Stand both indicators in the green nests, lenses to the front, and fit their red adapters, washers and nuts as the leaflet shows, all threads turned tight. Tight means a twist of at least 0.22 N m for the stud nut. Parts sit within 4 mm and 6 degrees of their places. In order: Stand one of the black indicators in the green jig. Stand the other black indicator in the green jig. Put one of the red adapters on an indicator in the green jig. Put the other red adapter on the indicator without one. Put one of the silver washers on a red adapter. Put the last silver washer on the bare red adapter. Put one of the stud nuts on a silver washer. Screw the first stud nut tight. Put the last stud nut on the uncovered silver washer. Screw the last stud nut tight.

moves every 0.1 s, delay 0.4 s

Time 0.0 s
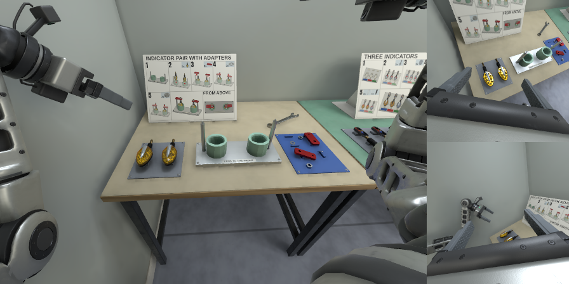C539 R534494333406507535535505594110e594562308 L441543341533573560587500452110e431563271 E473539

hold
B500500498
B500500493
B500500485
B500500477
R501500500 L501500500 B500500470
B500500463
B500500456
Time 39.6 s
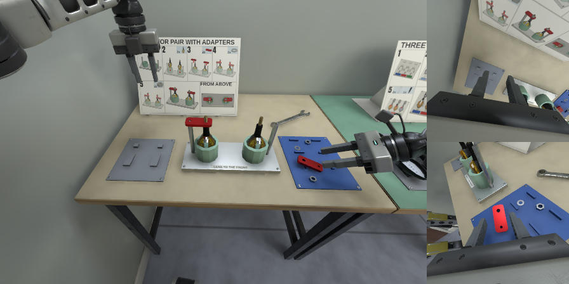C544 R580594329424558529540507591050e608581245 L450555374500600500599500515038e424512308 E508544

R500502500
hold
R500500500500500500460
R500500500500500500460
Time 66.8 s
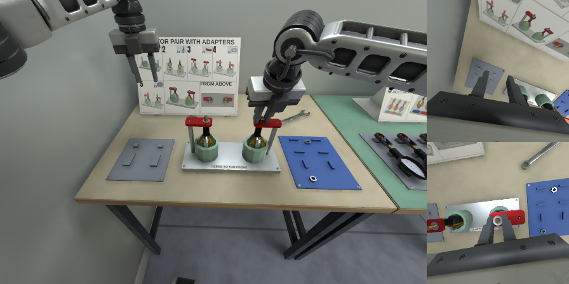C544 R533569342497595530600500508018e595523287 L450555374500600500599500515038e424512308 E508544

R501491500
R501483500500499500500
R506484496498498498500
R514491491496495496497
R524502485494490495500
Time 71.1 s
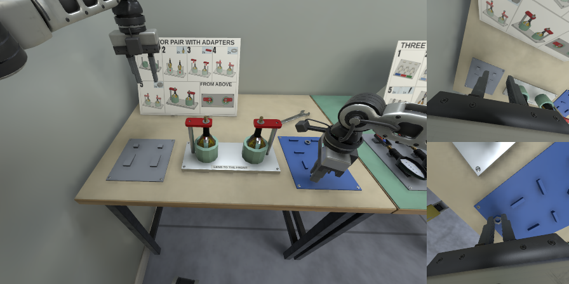C544 R573599318500600500541500591016e619535264 L450556374500600500599500515038e424512308 E508544

R452465514500458500500
R452466515500457500500
R451467516500456500500
R449470516500456500500
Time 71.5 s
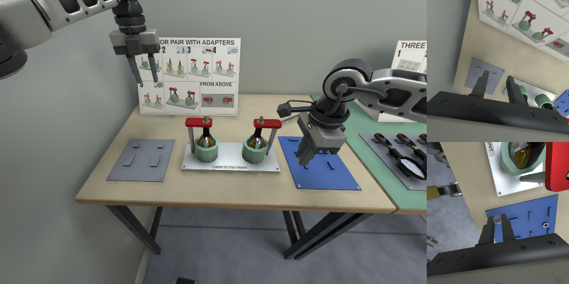C544 R557584322500600500496500600016e611530275 L450556374500600500599500515038e424512308 E508544

R448473518500455500500
R447478520500453500500
R446483521501453501500
R448488522501455501500
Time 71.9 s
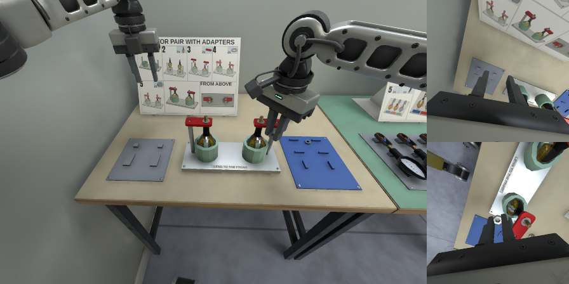C544 R536569329500600500435500576016e594522288 L450555374500600500599500515038e424512308 E508544

R453492521501459500500
R465496516501469500500
R477498511501479500500
R490499507501490500500
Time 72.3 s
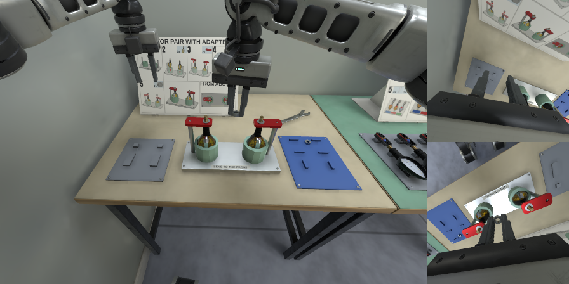C544 R512559337500600499401500516016e569517296 L450555374500600500599500515038e424512308 E508544

R497500503501497500500
hold
R501500500
hold
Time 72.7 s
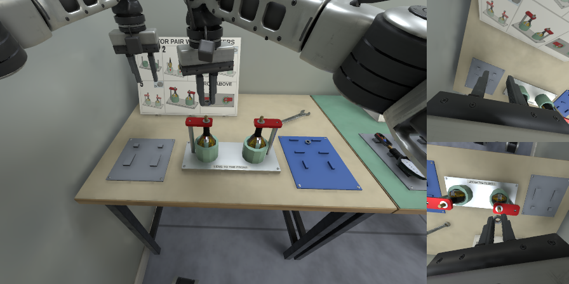C544 R496556344500600499405500468016e547515296 L450555374500600500599500515038e424512308 E508544

hold
hold
hold
hold
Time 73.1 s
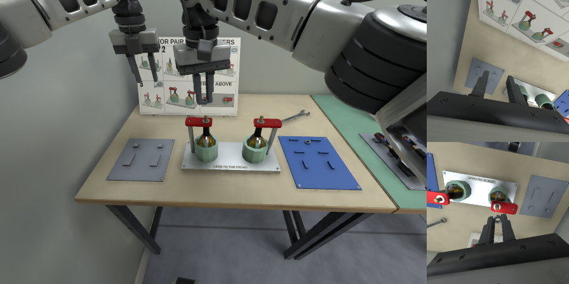C544 R495556345500600500406500465016e546515296 L450555374500600500599500515038e424512308 E508544

R501508497
R502516494
R502517495
R501514497
R500512498
R500512499
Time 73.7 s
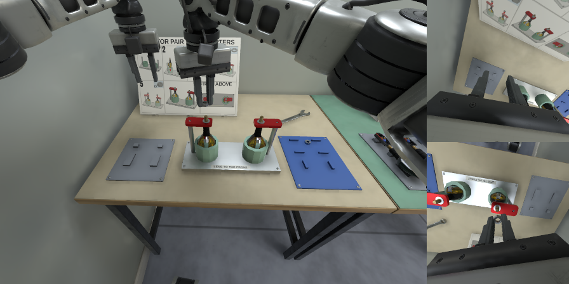C544 R495557344500600500406500466016e548516296 L450555374500600500599500515038e424512308 E508544

R500511501
R500509501
R500505500
hold
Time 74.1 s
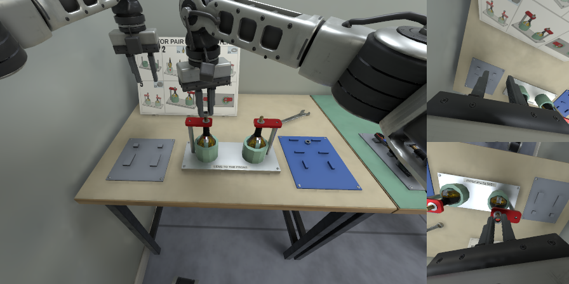C544 R496565343500600500406500466016e551520297 L450555374500600500599500515038e424512308 E508544

hold
R500501500500523500500
R500501500500546500500
R500501500500555500500
R500501500500556501500
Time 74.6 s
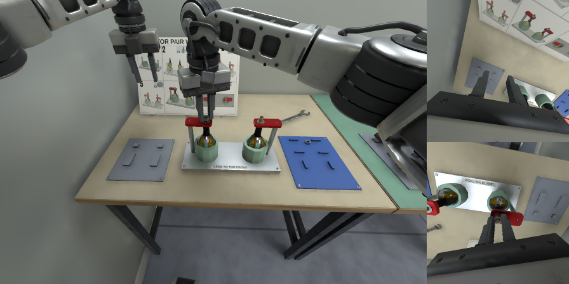C544 R496568343500600500406500466016e551521298 L450555374500600500599500515038e424512308 E508544

R500501500500555501500
R500501500500555500500
R500501500499555500500
R500501500500555500500
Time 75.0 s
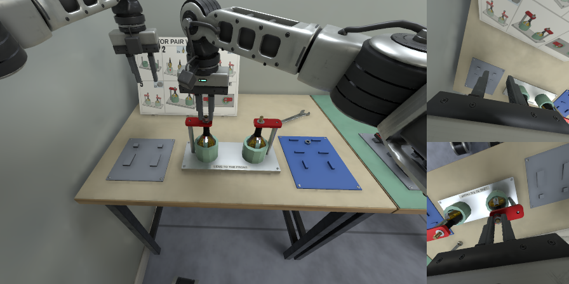C544 R496568343500600500400500509016e551521298 L450555374500600500599500515038e424512308 E508544

R500501500500555500500
R500501500500554500500
R500501500500554500500
R500501500500555500500
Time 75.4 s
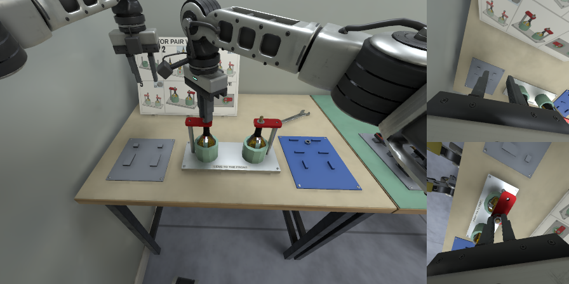C544 R496568343500600500449500586016e551521298 L450555374500600500599500515038e424512308 E508544

R500501500500555500500
R500501500500555500500
R500501500500555500500
R500501500500555500500
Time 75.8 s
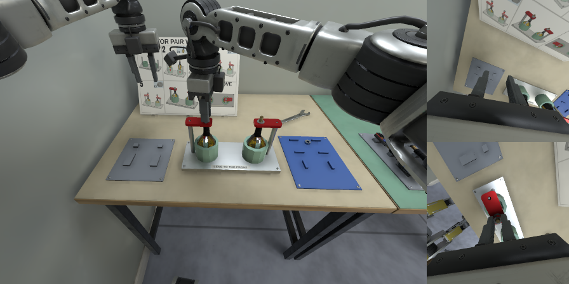C544 R496568343500600500529500596016e551520297 L450555374500600500599500515038e424512308 E508544

R500501500500555500500
R500501500500554500500
R500501500500554500500
R500501500500555500500
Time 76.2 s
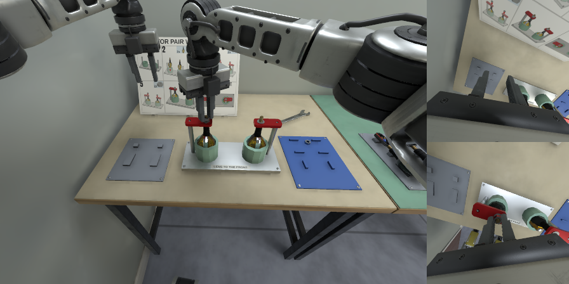C544 R496568343500600500591500542016e551519297 L450555374500600500599500515038e424512308 E508544

R500501500500555500500
R500501500500555500500
R500501500500555500500
R500501500500555501500
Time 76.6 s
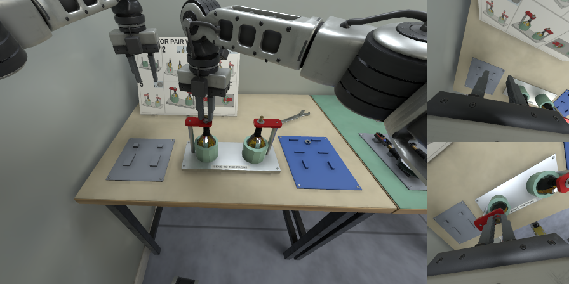C544 R496568343500600500596500471016e551519297 L450555374500600500599500515038e424512308 E508544

R500500500500555501500
R500500500499551500510
R499500500499531500509
R499500500500507500500
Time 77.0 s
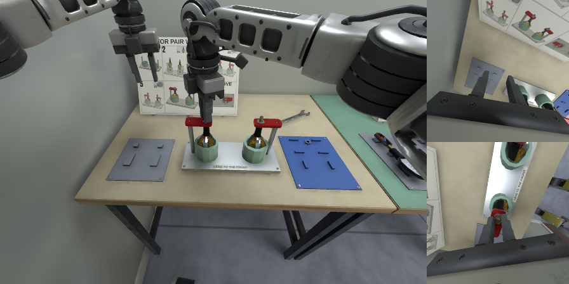C544 R496568343500600500542500409016e551518297 L450555374500600500599500515038e424512308 E508544

R500500500500478500500
R500500500500456500500
R500500500500447500500
R500500500500445500500
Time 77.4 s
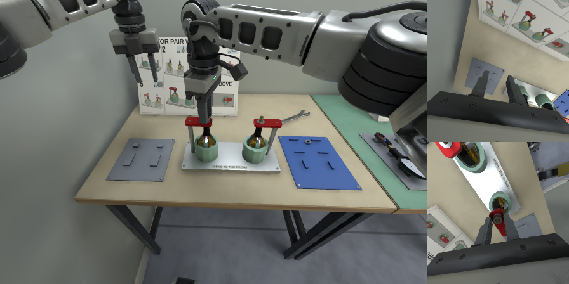C544 R496568343500600500465500406025e551517297 L450555374500600500599500515038e424512308 E508544

R500500500500445500500
R500500500500445500500
R500500500500445500500
R500500500500445500500
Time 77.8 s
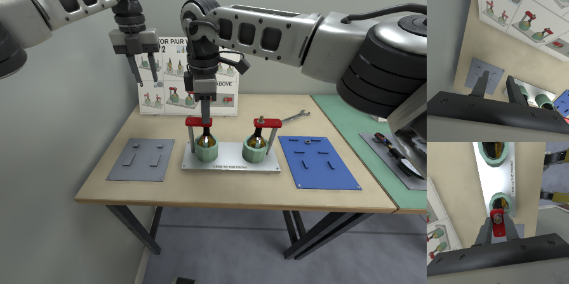C544 R496568343500600500518500402025e551517297 L450555374500600500599500515038e424512308 E508544

R500500500500445500500
R500500500500445501500
R500500500500445501500
R501500500500445500500
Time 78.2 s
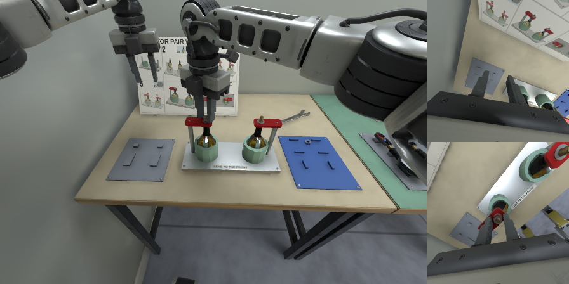C544 R496568343500600500585500448025e551518297 L450555374500600500599500515038e424512308 E508544

R500500500501445500500
R500500500500445500500
R500500500500446500500
R500500500500446500500
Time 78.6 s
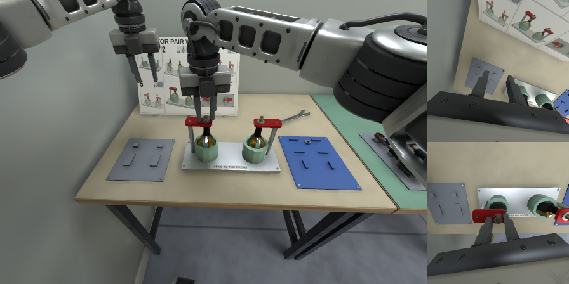C544 R496568343500600500596500529025e551519297 L450555374500600500599500515038e424512308 E508544

R500500500500445500500
R500500500500445500500
R500500500500445500500
R500500500500449500500
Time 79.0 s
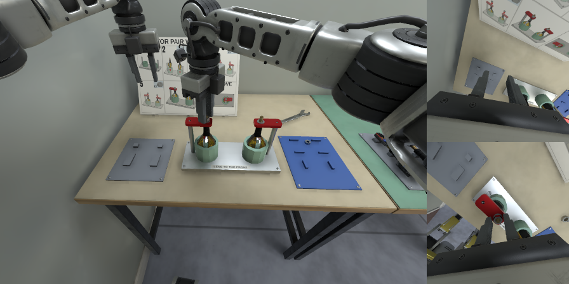C544 R496568343500600500552500585025e551520297 L450555374500600500599500515038e424512308 E508544

R500500500500468500500
hold
hold
hold
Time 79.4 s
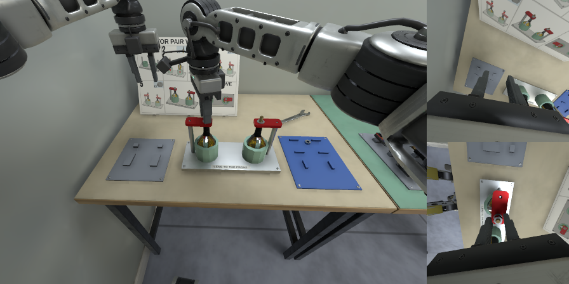C544 R496568343500600500462500592025e551521297 L450555374500600500599500515038e424512308 E508544

R500501500500500500475
hold
hold
hold
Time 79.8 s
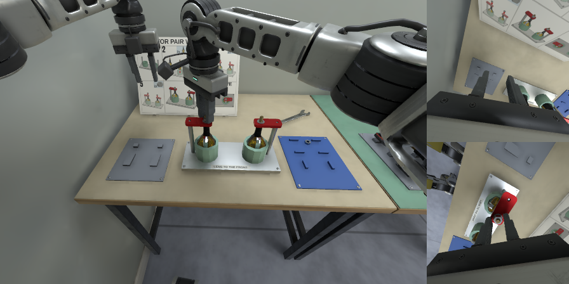C544 R496568343500600500437500578025e551521297 L450555374500600500599500515038e424512308 E508544

R500500500500513500500
R500500500500535500500
R500500500500550500500
R500500500500554500500
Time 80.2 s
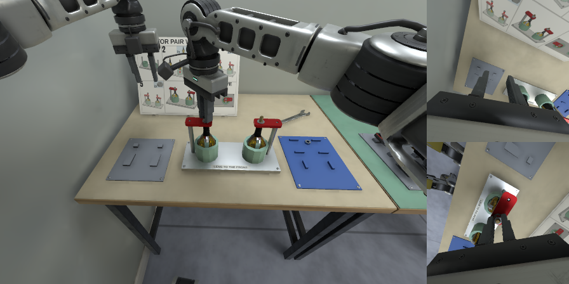C544 R496568343500600500437500578016e551521298 L450555374500600500599500515038e424512308 E508544

R500500500500554500500
R500500500500555500500
R500500500500555500500
R500500500500555500500
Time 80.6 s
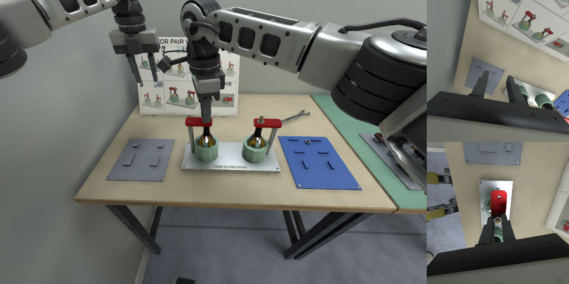C544 R496568343500600500488500599016e551520297 L450555374500600500599500515038e424512308 E508544

R500500500500555500500
R500500500500555500500
R500500500500555500500
R500500500500555500500
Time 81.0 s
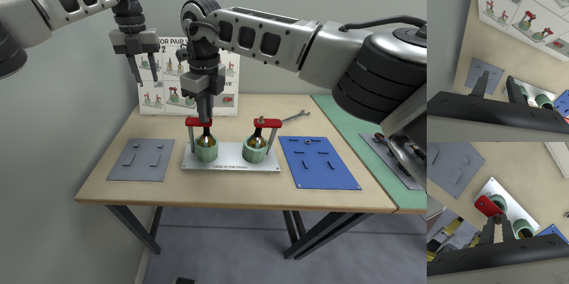C544 R496568343500600500565500576016e551520297 L450555374500600500599500515038e424512308 E508544

R500500500500555500500
R500500500500555500500
R500500500500555500500
R500500500499554500500
